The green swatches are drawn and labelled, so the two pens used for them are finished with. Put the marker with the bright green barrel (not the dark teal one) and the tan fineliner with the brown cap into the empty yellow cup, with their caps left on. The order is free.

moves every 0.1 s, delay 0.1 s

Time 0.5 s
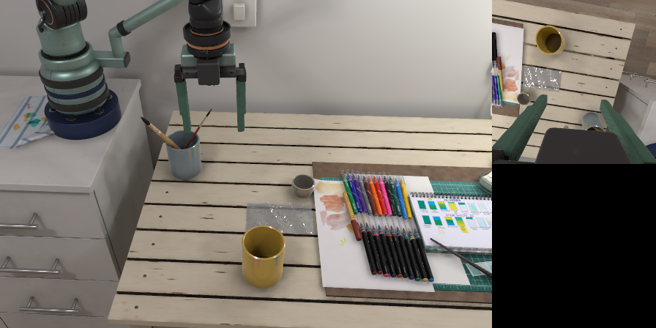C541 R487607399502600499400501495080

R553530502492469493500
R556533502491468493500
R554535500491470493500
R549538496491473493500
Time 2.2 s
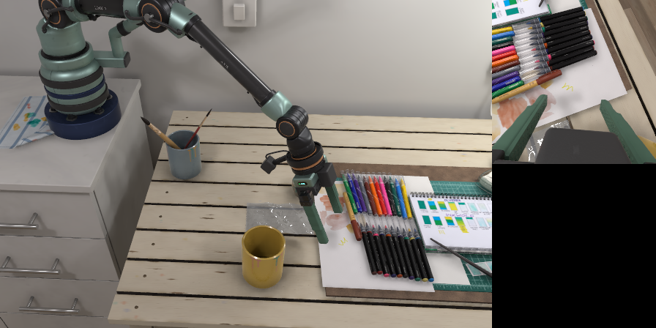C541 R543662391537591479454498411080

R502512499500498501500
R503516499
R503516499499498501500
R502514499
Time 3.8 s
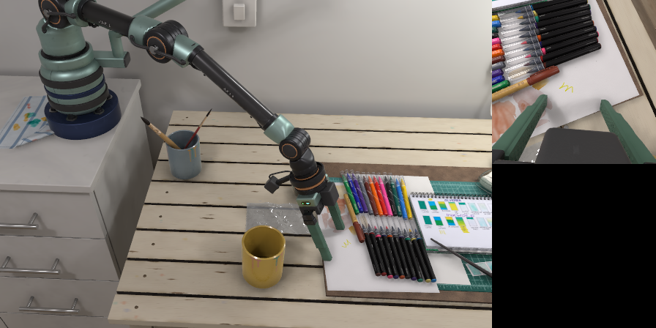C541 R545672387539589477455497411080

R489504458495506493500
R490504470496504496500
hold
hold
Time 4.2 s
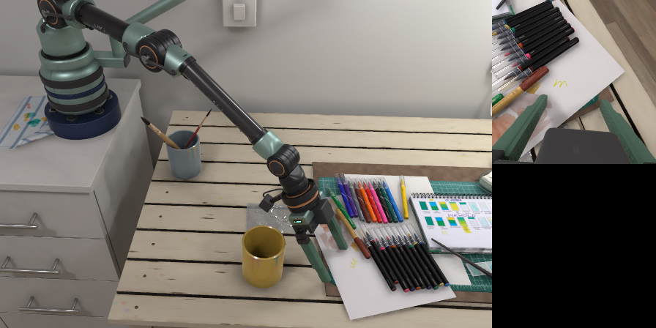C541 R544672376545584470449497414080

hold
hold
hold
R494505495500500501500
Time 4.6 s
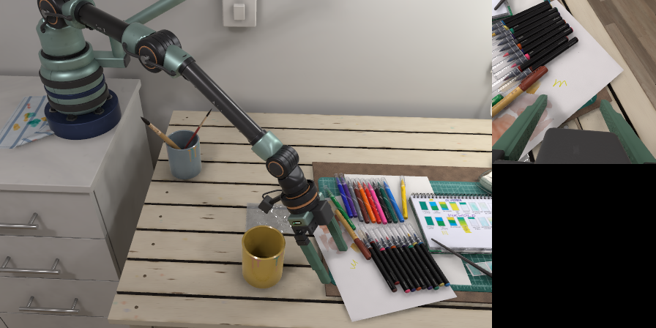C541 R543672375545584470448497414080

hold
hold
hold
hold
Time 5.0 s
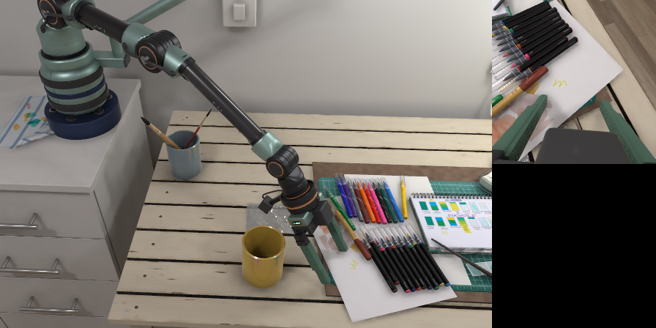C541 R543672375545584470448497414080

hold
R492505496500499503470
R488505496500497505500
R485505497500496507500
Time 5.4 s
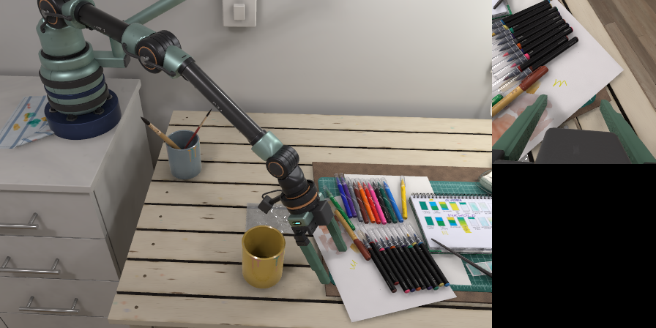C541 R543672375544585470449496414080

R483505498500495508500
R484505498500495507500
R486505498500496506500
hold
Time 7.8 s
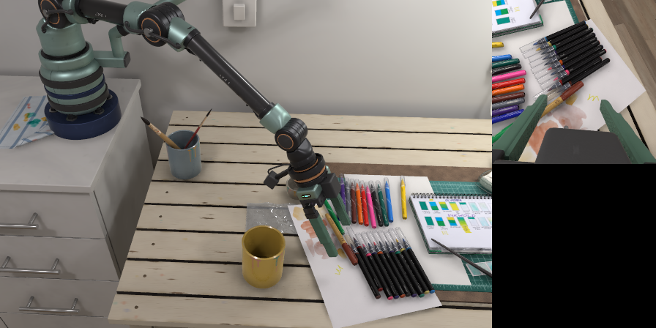C541 R546664384544586474456495410080

R502509496499500499500
R502509497
R501508498499499499500
R501507499
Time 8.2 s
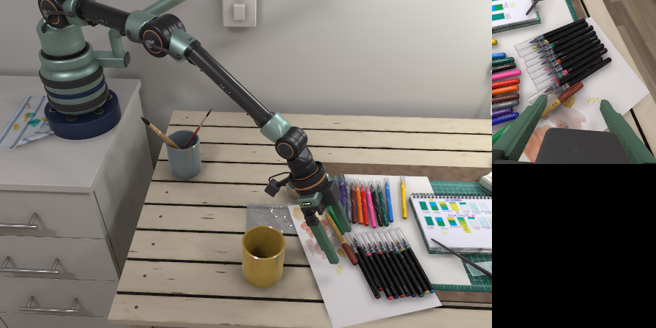C541 R547667383544585473456495410080

R500506500
R499505501
R498504501
R497504502501500501500
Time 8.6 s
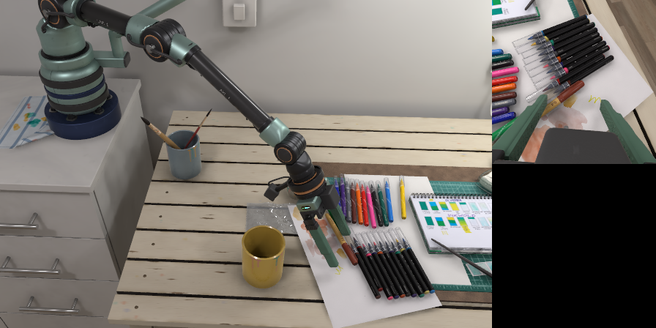C541 R547670383545585473456494410080

R496503502501500502500
R494503504502500503500
R492503505503500505500
R491503506504500506500
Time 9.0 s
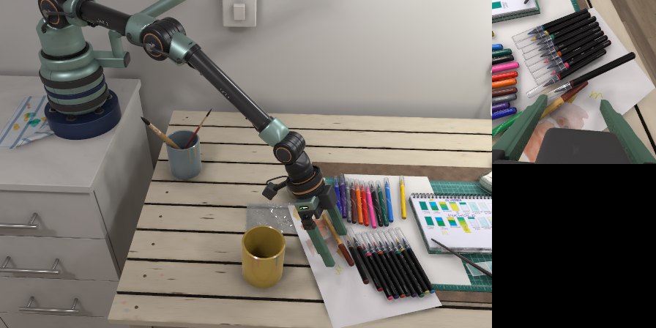C541 R545671384542587475456495410080

R491502505504500506500
R490501505504500507500
R489501506504500507500
R487501507504500507500
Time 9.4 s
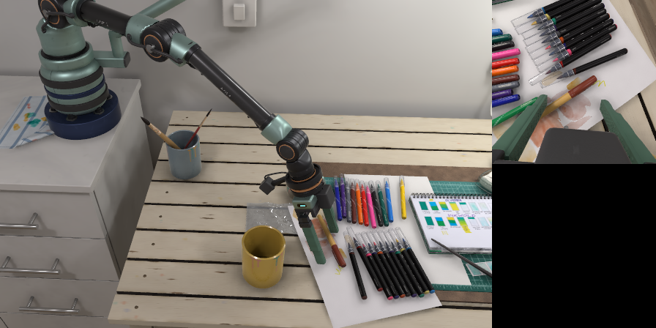C541 R541672387533592480457496410080

R486502508504500507500
R488502507504500506500
R492501505503500505500
R496500503
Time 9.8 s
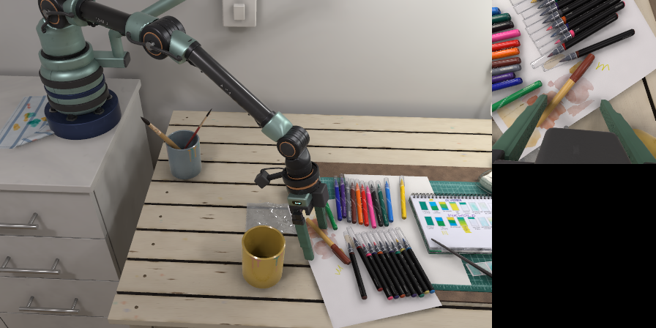C541 R536672390524596485457497410080

hold
hold
hold
hold
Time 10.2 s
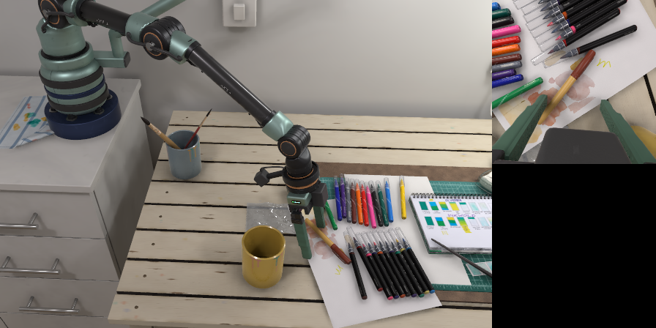C541 R535672390523596486457497410080

R500501501500503499464
R500501503501508497500
R500500504501513494500
R500500505502516493500
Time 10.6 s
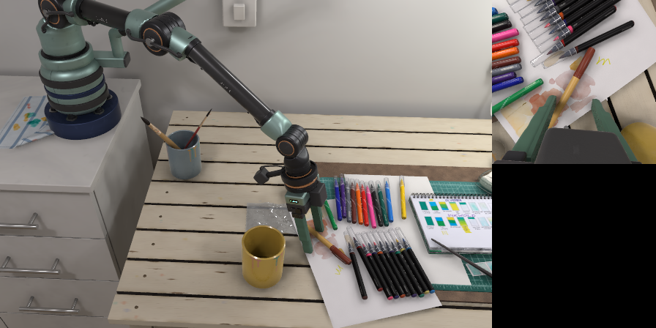C541 R535673391525596485450500413044

R500500506503516492500
R500500506503516493460
R500500504502511495460
R501500503501506497486
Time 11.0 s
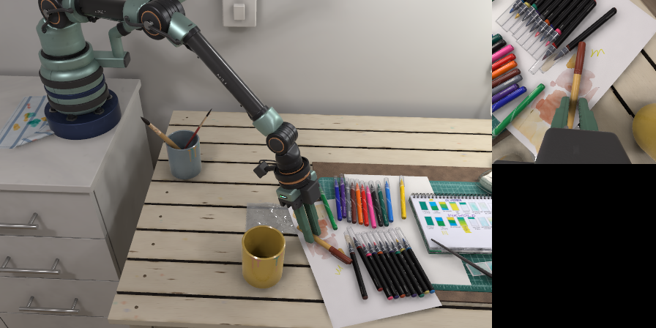C541 R535673393531593482431509428011

hold
R500500501500501499500
R500500500
hold
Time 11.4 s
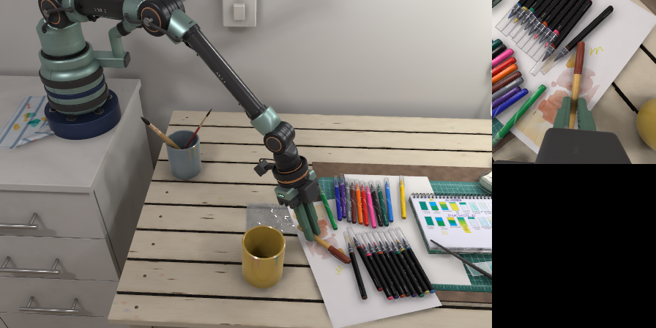C541 R535673394533593481429511430010

hold
hold
hold
hold
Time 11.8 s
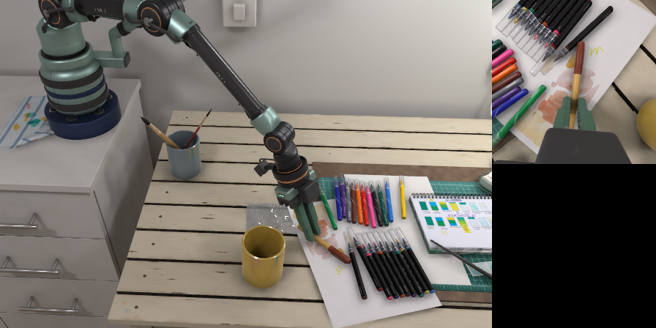C541 R535673394533593481429511430010

hold
hold
hold
R500499500
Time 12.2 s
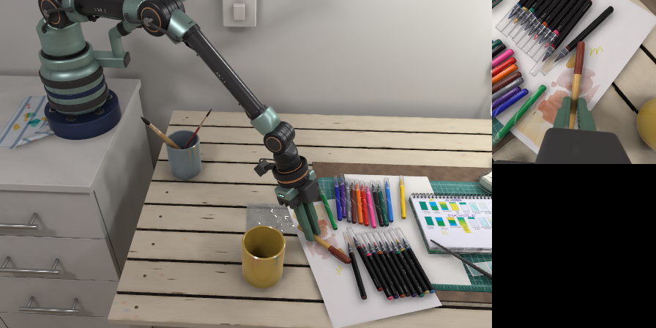C541 R535673394533593481429511430010

R500496500
R500492500
R500489500
R500487500
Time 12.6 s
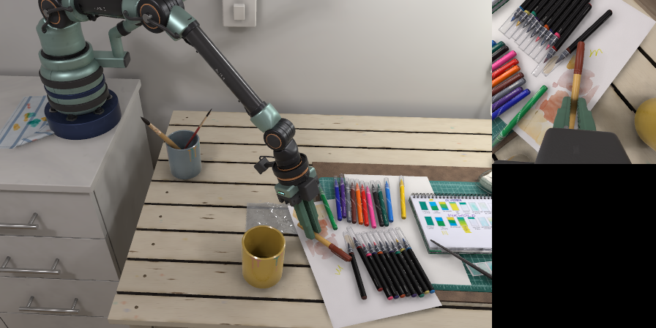C541 R535670394533593481429511430010

R500485500500499501500
R500483500498495501500
R500481498492482502500
R499479496486468504500
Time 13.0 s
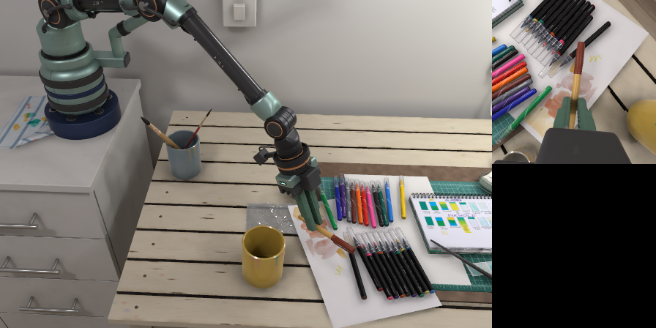C541 R535663394533592481434508425010

R498479495481458506500
R498480495478454507500
R498485495480461506500
R499490496485472505500
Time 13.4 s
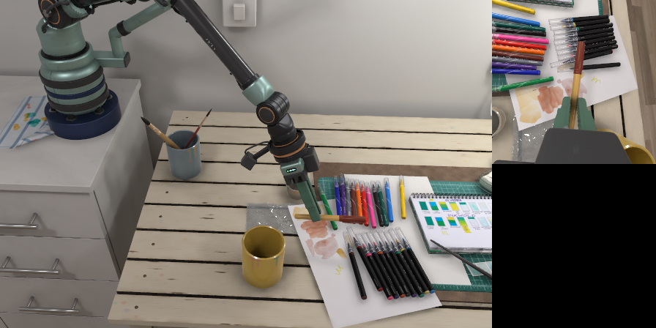C541 R535655392539589477490479403010

R499495498492485503500
hold
hold
hold
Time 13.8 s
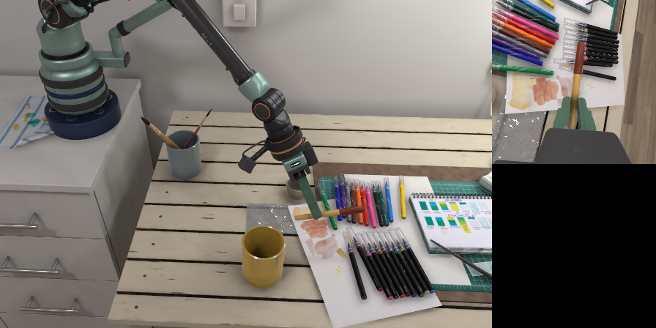C541 R534653391540588476509470405010

hold
hold
hold
hold
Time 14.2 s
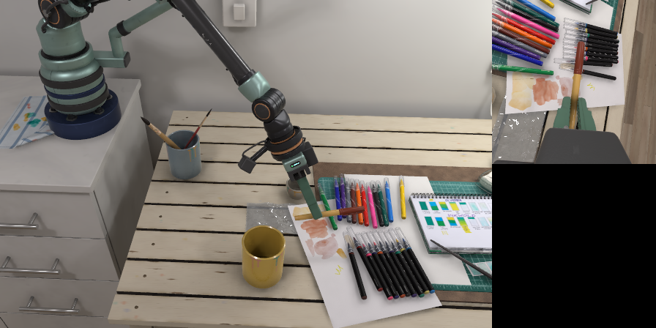C541 R534653391540588476509470405010

hold
hold
hold
hold
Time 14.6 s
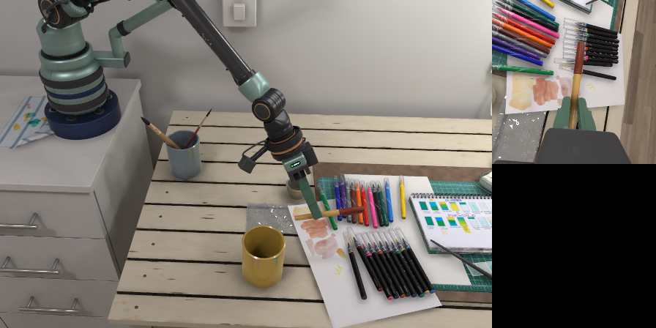C541 R534653391540588476509470405010

R497492499497496500500
R494483497493490501500
R489473494488483502500
R484464492484478503500
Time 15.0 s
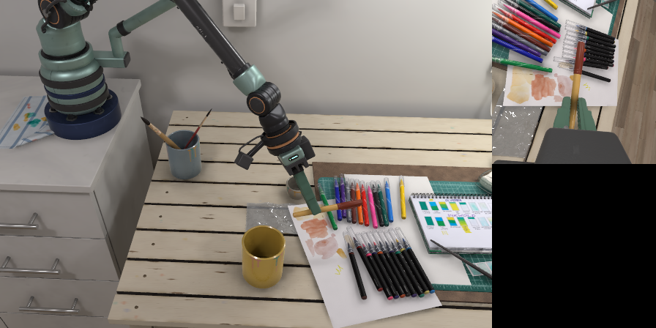C541 R532648390542587474519463409010

R481458490479473504500
R479457489475470505500
R479463488473469506500
R479470487471470508500
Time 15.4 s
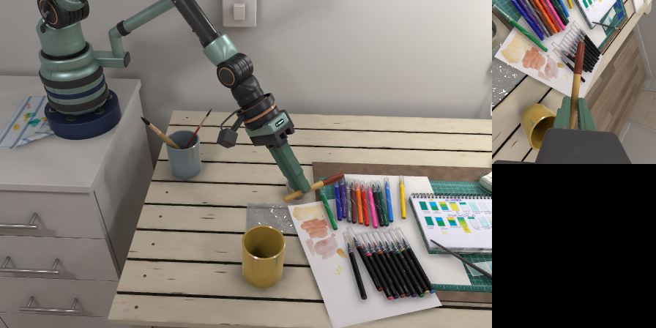C541 R524630386550579465554440441010

R481481487471472509500
R483491486470473510500
R482497483466472513500
R482499482462470516500
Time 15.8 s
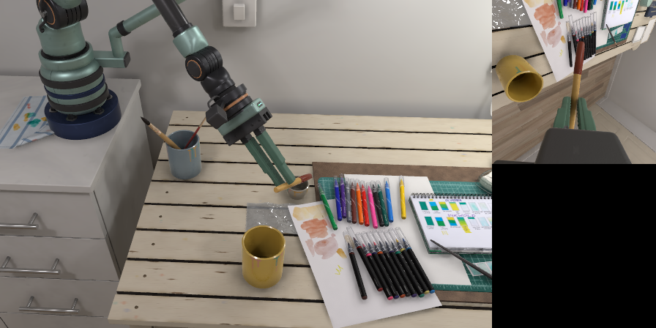C541 R516623380557569455576435499010

R482500483462473517500
R483500484464477516500
R486500487471483514500
R491500492480489510500
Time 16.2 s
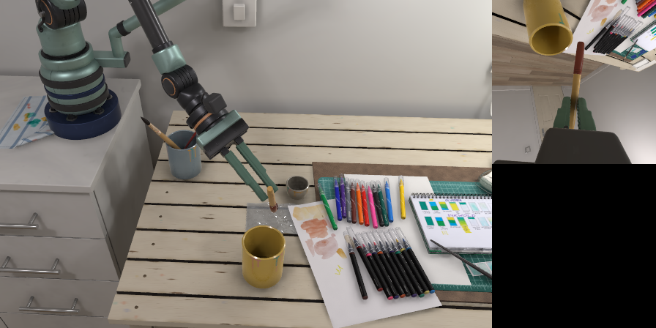C541 R509623373562555444577470557010

R496500496490495505500
R498501498497498502500
hold
R500500500
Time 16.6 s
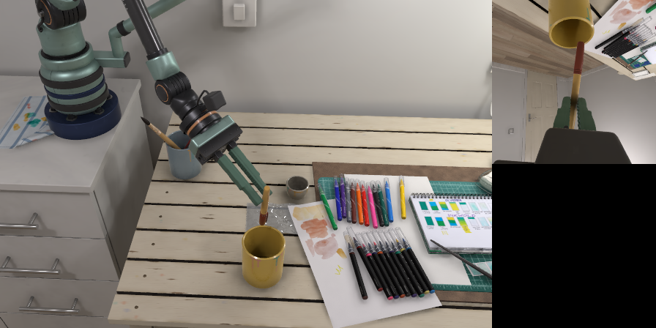C541 R507623372563552442574484565010

hold
hold
hold
hold
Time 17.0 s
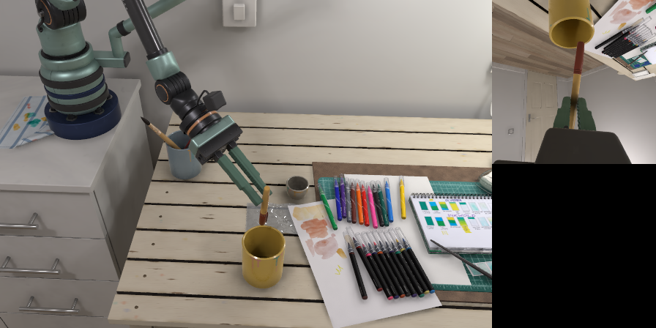C541 R507623372563552442574484565010

hold
R500507500
R501515499
R501524499
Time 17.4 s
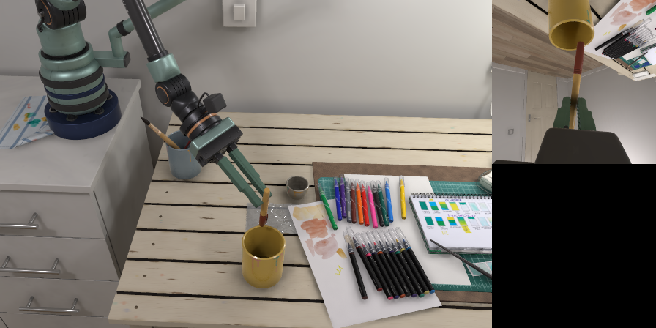C541 R507625372563552442574484565010

R500530499
R500533499
R500533499500500500500
R500529499
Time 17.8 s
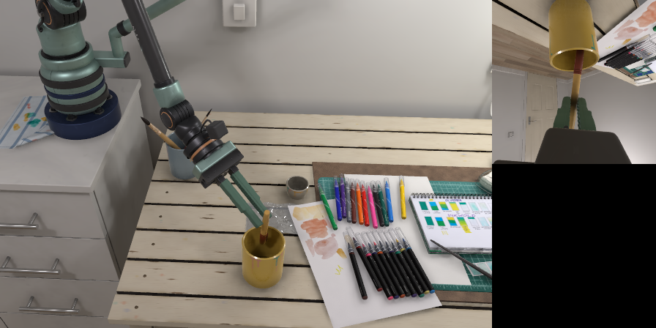C541 R508638371563552442574484565010

R500522500
R500518500
R500516500
R500511500
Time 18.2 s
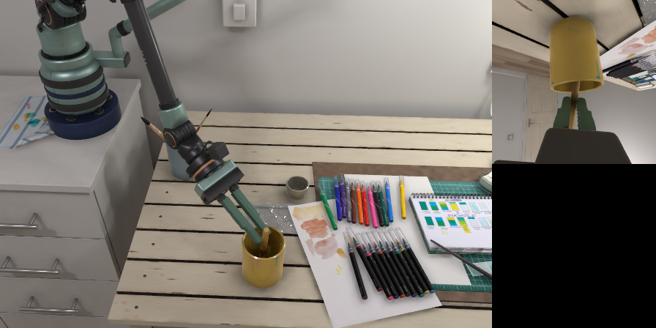C541 R508648371563552442574484565010

R500505500500500500516
hold
hold
hold
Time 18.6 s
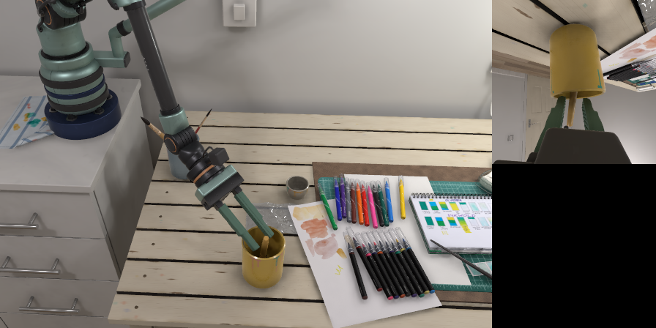C541 R508650371563552442574484565026

hold
hold
hold
hold
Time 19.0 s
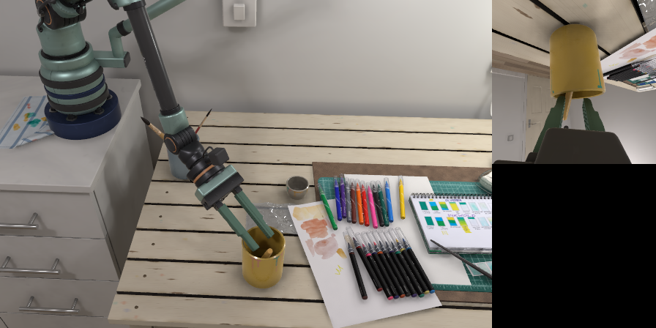C541 R508650371563552442574484565026

hold
hold
R497492503
R495482505
R493472507
